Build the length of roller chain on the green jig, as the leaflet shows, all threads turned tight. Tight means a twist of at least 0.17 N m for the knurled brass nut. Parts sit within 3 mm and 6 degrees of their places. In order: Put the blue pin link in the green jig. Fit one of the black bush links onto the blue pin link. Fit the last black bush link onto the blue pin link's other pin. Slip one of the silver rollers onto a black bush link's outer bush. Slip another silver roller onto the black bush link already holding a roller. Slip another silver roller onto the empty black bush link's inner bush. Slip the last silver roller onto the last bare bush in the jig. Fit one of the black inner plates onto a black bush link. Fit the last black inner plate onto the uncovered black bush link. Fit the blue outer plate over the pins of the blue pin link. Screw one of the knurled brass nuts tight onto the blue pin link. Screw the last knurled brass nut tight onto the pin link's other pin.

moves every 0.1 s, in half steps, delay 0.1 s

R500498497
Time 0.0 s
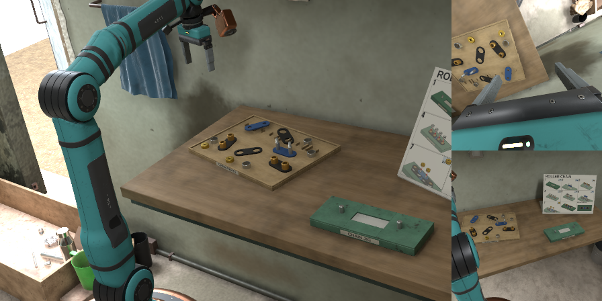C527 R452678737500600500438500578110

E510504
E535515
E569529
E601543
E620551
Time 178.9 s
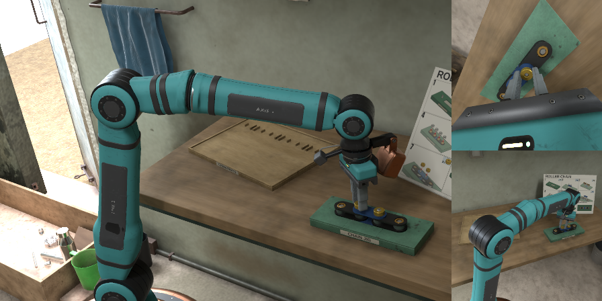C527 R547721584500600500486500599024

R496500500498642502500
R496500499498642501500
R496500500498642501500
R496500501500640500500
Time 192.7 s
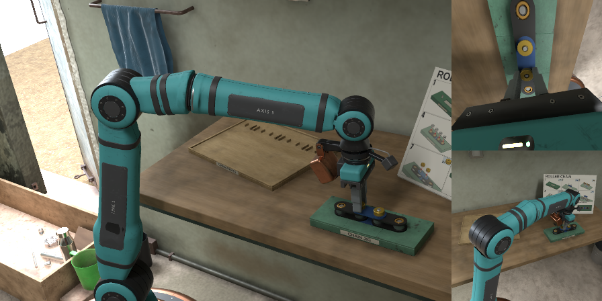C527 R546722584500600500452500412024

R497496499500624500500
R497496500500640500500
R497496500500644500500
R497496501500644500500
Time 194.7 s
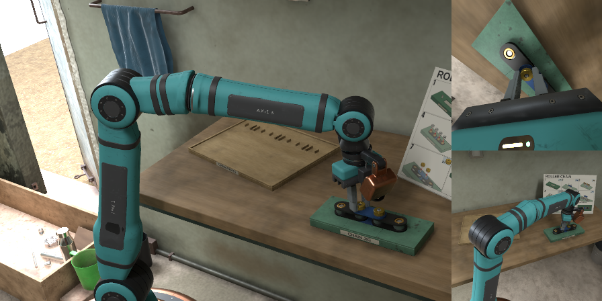C527 R546722584500600500594500533024

R496496499500644500500
R496496500500644500500
R496496499500644500500
R497496499500644500500
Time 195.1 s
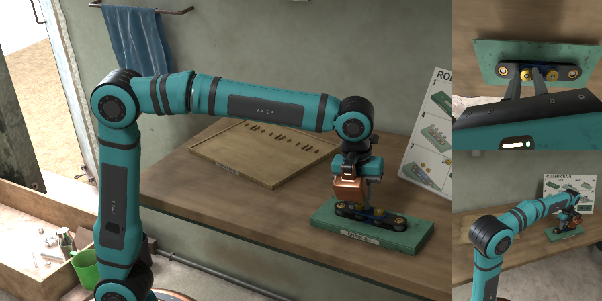C527 R546722584500600500589500454024

R497496500500644500500
R497496500500638500500
R497496501500598500500
R496496501500554500500
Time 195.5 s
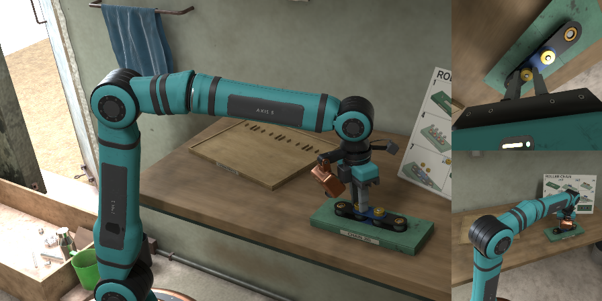C527 R547722584501600500527500404024

hold
R496496500
hold
hold
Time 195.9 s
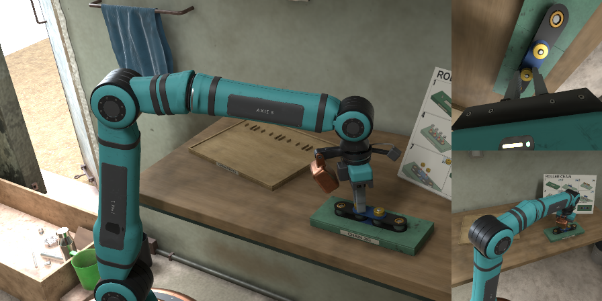C527 R546722584501600500503500400024

R496496500500500502510
R496496500500500502508
hold
hold
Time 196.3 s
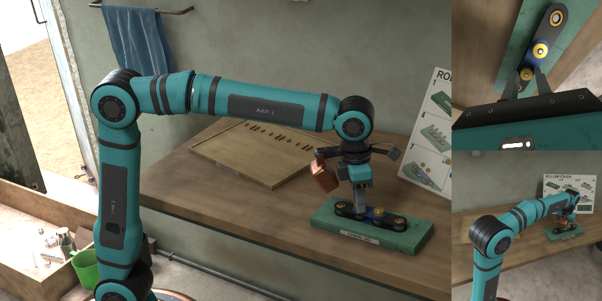C527 R546722584500600500503500400032

R498498500500476498500
R498498500500432498500
R498498500500390500500
R498496502500366500500
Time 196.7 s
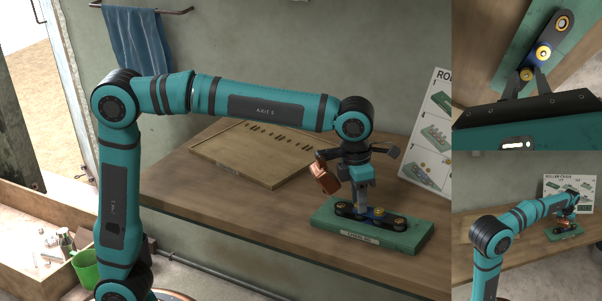C527 R546722584500600500523500403032

R497496501500358500500
R497496501500356500500
R497496500500356500500
R497498500500356500500
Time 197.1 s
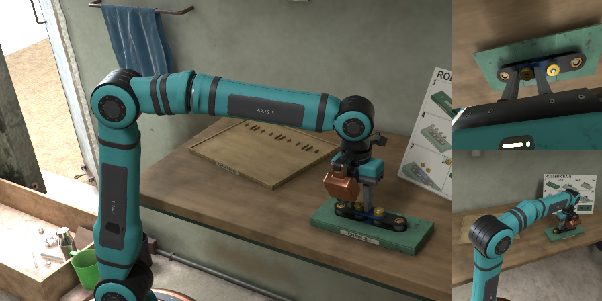C527 R546722584500600500586500449032

R498498501500356500500
R498498500500356500500
R498496500500356500500
R498496500500356498500
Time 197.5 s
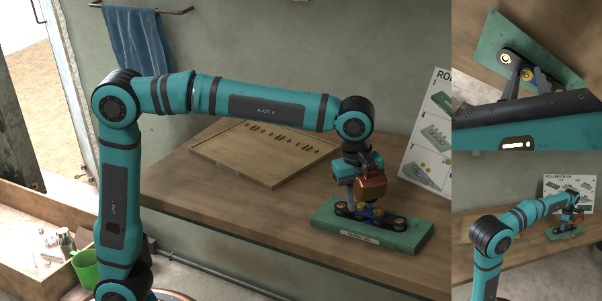C527 R546722584500600500596501529032

R496496500501356498500
R497496501501356498500
R497496500500356500500
R497496499500356500500
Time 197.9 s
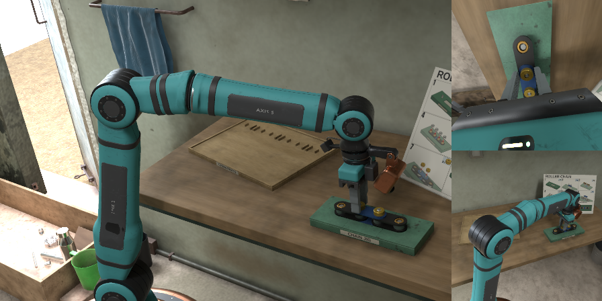C527 R546722584500600500544500590032

R498498501500356500500
R496498501500356500500
R498498500500356500500
R498496499502356501500
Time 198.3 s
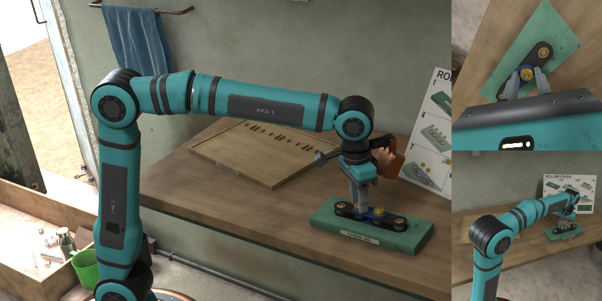C527 R546722584500600500464500593032

R497496501502356501500
R497496500502356501500
R497496500500356500500
R497496499500356500500
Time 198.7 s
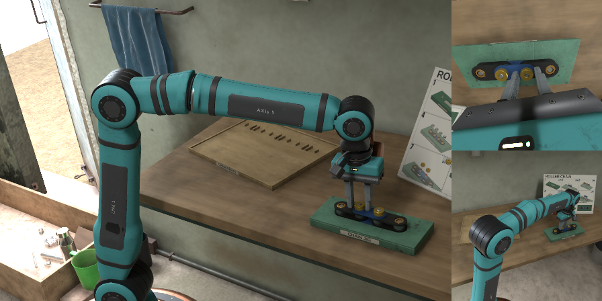C527 R546722584500600500407500537032

R498498501500356500500
R498498500500356500500
R498498502500356500500
R497496501500356500500
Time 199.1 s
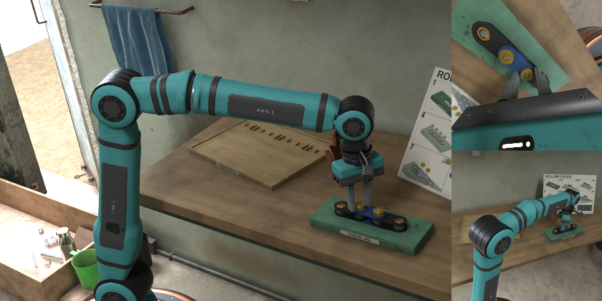C527 R546722584500600500410500457032

R497496501500382500500
R497496500500424500500
hold
hold
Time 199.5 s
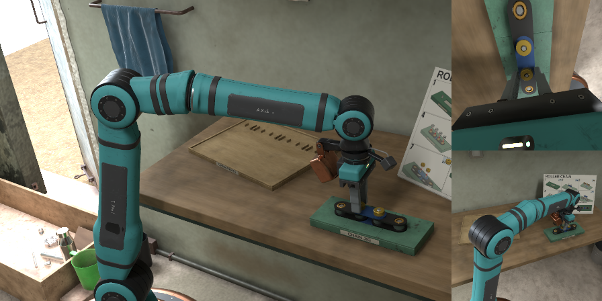C527 R546722584500600500451500413032

R497498499500498500468
hold
hold
hold
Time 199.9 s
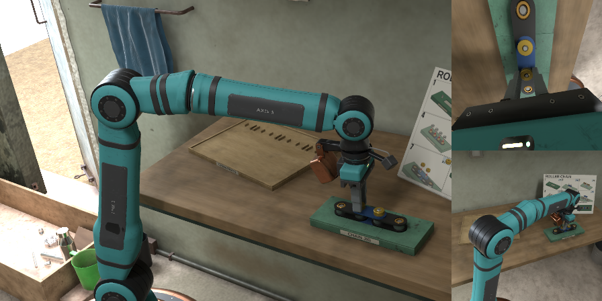C527 R546722584500600500453500412024

R497498499500526500500
R497498499500570500500
R497498499500610500500
R497498500500634500500
R497498500500642500500
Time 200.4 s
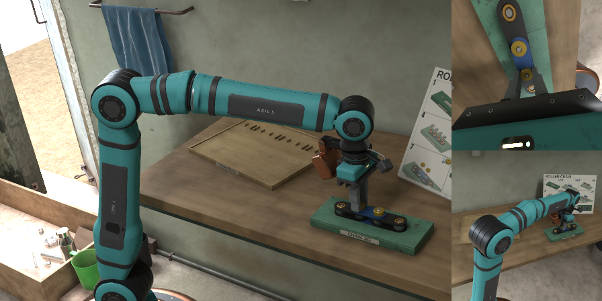C527 R546722584500600500429500429024

R497498501500644500500
R497498501500644500500
R498498500498644500500
R498498500498644500500
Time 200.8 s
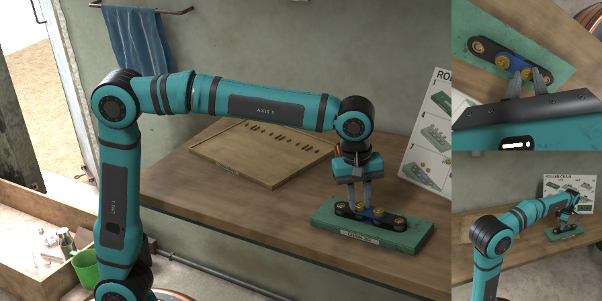C527 R546722584500600500400500502024

R498498500500644500500
R497498499500644500500
R497498500499644498500
R497498500499644499500
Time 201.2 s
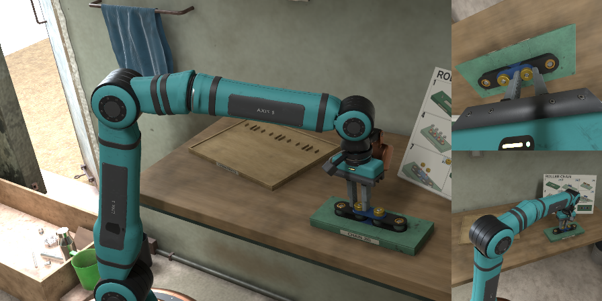C527 R546722584500600500434500575024

R497498501498644499500
R497498501498644499500
R496498500500644500500
R496498500500644500500
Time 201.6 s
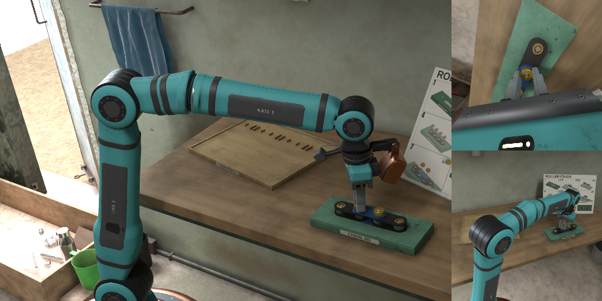C527 R546722584500600500510500600024

R498498501500644500500
R497498499498644501500
R497498500498644501500
R497498500499644502500
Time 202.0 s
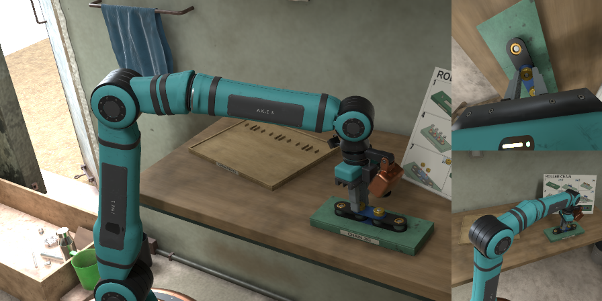C527 R546722584500600500580500560024

R497498501500644500500
R498498501500644500500
R498498500500644500500
R498498500500644500500
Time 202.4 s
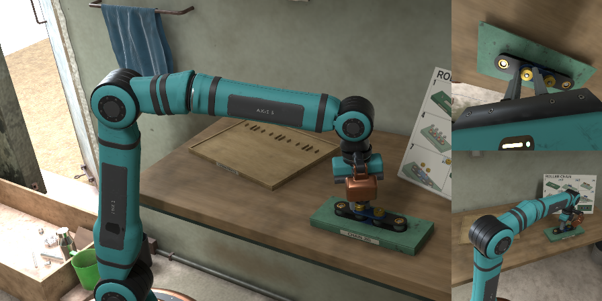C527 R546722584500600500599500483023

R498498501500644500500
R497498499500644500500
R497498500500644500500
R497498501500620500500
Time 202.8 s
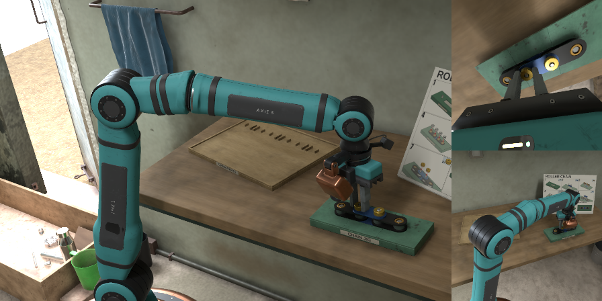C527 R546722584500600500554500416023

R497496501500576500500
hold
hold
R498496500500502500500
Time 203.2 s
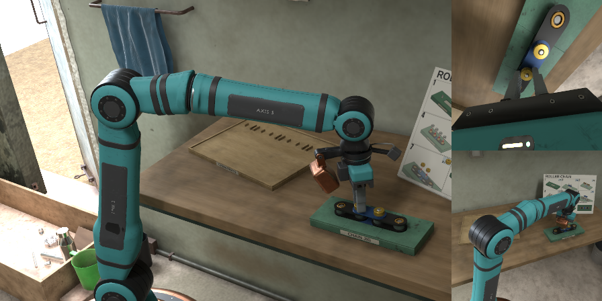C527 R546722584500600500505500400023

hold
R498496500500500500510
R498496500500500500508
hold
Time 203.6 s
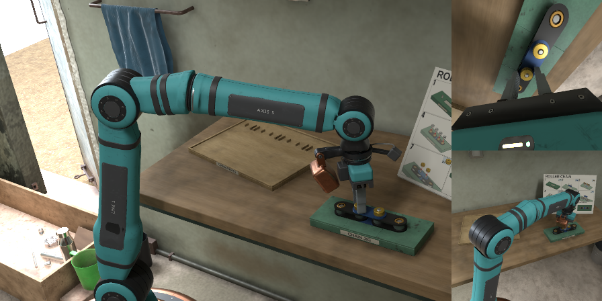C527 R546722584500600500504500400033

R496498500
R496498500500494500500
R496498500500458500500
R498498500500416500500
R498496500500384500500
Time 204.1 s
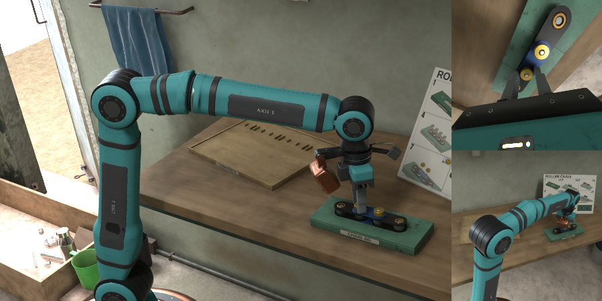C527 R546722584500600500515500401031

R498496502500370500500
R497496501501366498500
R497498501501364498500
R497498500500364500500
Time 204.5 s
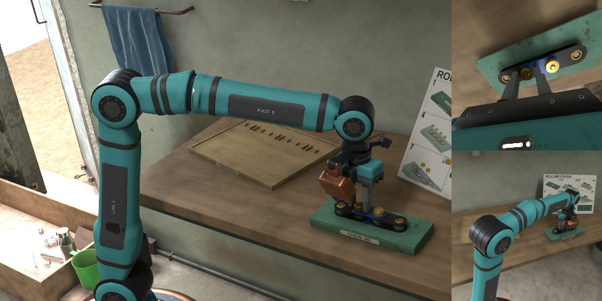C527 R546722584500600500577500436031

R497496499500366500500
R498496501500366500500
R498496500500366500500
R498496500500366500500
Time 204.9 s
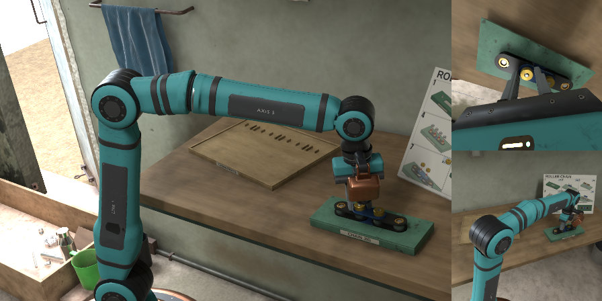C527 R546722584500600500600500508031

R498496502500364498500
R496496500501364498500
R496498500501364498500
R497498500500366500500
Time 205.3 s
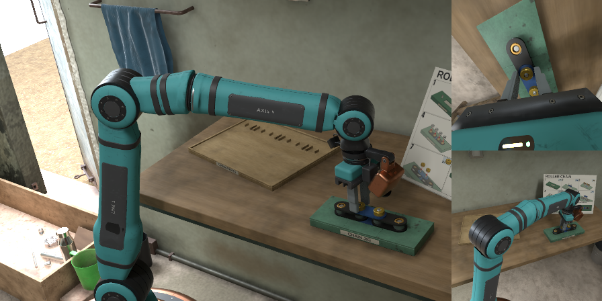C527 R546722584500600500566500575031

R497498500500366500500
R498496501500366500500
R498496500500366500500
R498496500500366500500
